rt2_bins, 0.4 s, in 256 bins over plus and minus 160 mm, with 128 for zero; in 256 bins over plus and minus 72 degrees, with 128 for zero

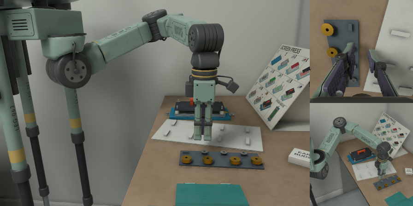R 645 4 62, -1 1 -100, -21 98 1, 25. Base. Camera 762 -627 339, -36 89 -29, 93 36 -4

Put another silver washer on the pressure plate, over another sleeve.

0 135 114 121 128 128 128 202 128 128 128
